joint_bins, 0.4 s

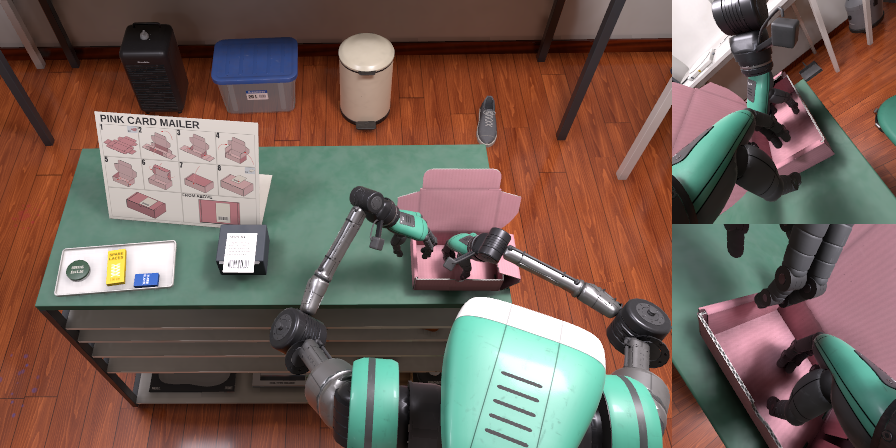R joints 71 27 -75 94 51 -70 36, 522 2 863, -13 -7 -99, 86 49 -15, 41, tips 15 19 124, 24 75 125, 6 75 126, -10 40 66, -22 39 60. L joints 54 33 -33 88 84 -91 -49, 514 124 940, -4 -4 -100, -8 100 -4, 43, tips 15 -19 124, 24 -78 125, 6 -77 125, -10 -41 61, -22 -39 55. Torso joints 252. Base. Camera -267 216 2237, 55 6 -83, 8 -100 -2

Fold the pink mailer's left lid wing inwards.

123 126 126 122 124 134 127 111 128 128 128 128 128 128 128 128 128 128 128 128 128 128 128 111 143 154 127 162 136 152 183 128 134 128 128 126 128 128 123 128 128 128 130 128 128 130 128 128 128 128
